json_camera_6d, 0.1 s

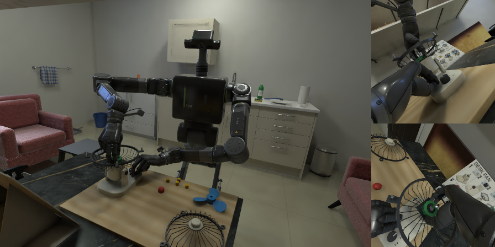R -283 137 780, -5 96 28, 2 28 -96, 41, tips 14 18 124, 24 75 125, 7 74 125, -10 42 56, -22 41 51. L -233 228 866, -64 73 -26, 49 64 60, 0, tips 15 -49 121, 25 -51 126, 6 -52 125, -10 -42 58, -22 -41 53. Base. Camera 1267, 6 -96 -28
{"right": {"position": [-0.283, 0.137, 0.780], "rotation": [0.998, 0.047, 0.033, 0.019, 0.284, -0.959], "gripper": 0.041, "thumb": [0.014, 0.018, 0.124], "index": [0.024, 0.075, 0.125], "middle": [0.007, 0.074, 0.125], "ring": [-0.010, 0.042, 0.056], "little": [-0.022, 0.041, 0.051]}, "left": {"position": [-0.233, 0.228, 0.866], "rotation": [-0.599, -0.256, 0.759, 0.486, 0.637, 0.598], "gripper": 0.000, "thumb": [0.015, -0.049, 0.121], "index": [0.025, -0.051, 0.126], "middle": [0.006, -0.052, 0.125], "ring": [-0.010, -0.042, 0.058], "little": [-0.022, -0.041, 0.053]}, "base": [0.000, 0.000, 0.000]}

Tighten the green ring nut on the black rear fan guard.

{"right": {"position": [-0.283, 0.138, 0.779], "rotation": [0.913, 0.167, -0.372, -0.403, 0.234, -0.885], "gripper": 0.027, "thumb": [0.017, 0.032, 0.122], "index": [0.023, 0.067, 0.124], "middle": [0.007, 0.067, 0.123], "ring": [-0.011, 0.043, 0.056], "little": [-0.021, 0.041, 0.051]}, "left": {"position": [-0.234, 0.229, 0.866], "rotation": [-0.599, -0.256, 0.759, 0.486, 0.637, 0.598], "gripper": 0.000, "thumb": [0.016, -0.051, 0.121], "index": [0.023, -0.046, 0.124], "middle": [0.006, -0.047, 0.123], "ring": [-0.010, -0.042, 0.058], "little": [-0.021, -0.041, 0.053]}, "base": [0.000, 0.000, 0.000]}
